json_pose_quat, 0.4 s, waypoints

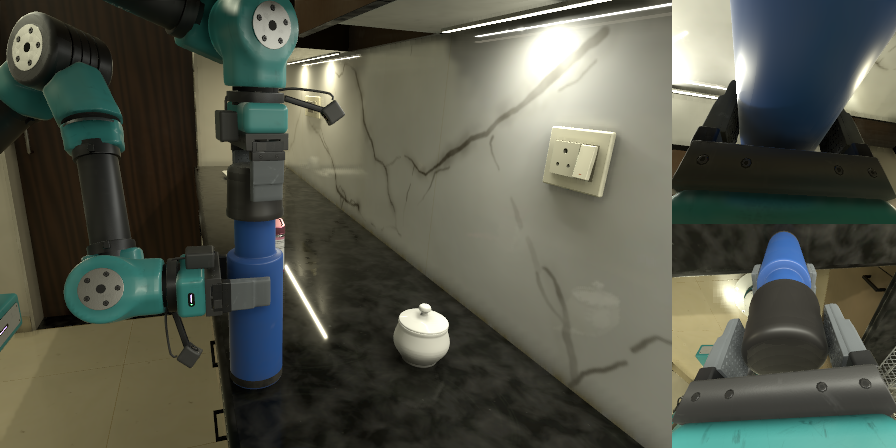R 623 -204 289, 0 -1 -100, 19 -98 1, 73. L 623 -204 155, 100 2 -1, -2 100 0, 72. Camera 568 -767 409, 27 92 -29, 96 -27 4
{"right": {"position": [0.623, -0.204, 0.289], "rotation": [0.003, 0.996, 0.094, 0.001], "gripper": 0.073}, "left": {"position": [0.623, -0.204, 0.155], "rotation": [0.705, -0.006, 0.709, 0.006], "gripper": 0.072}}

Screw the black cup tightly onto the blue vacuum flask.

{"right": {"position": [0.623, -0.203, 0.278], "gripper": 0.063}, "left": {"position": [0.622, -0.204, 0.155], "rotation": [0.705, -0.007, 0.709, 0.007], "gripper": 0.062}}
